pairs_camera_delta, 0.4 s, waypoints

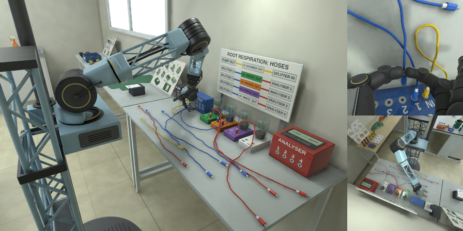R 93 -50 1538, -12 76 64, -54 -59 60, 1, tips 0 -15 158, 30 116 164, 0 9 160, -30 115 165. Base. Camera 659, 0 -90 -43

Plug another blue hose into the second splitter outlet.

position x=+8 y=-5 z=+2 rotation rx=-0.1 ry=-0.2 rz=+0.0 grip=-1 thumb thumb_x=+0 thumb_y=+3 thumb_z=-2 index index_x=+0 index_y=+0 index_z=-1 middle middle_x=+0 middle_y=-5 middle_z=-3 ring ring_x=+0 ring_y=+5 ring_z=-4 | base forward=+0 left=+0 turn_left=+0.0
